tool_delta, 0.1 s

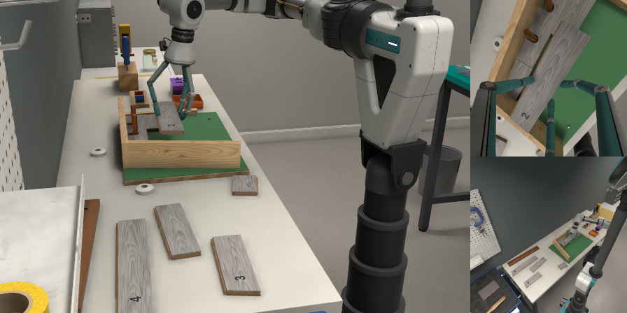R -168 506 1464, -15 99 -3, 97 15 21, 54, tips 0 -40 199, 23 20 198, -23 20 198. Base. Camera 614, 0 40 92, 100 -1 0

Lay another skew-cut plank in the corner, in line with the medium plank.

R492506542501501500485t500515498i495491498m505490498 B500500500
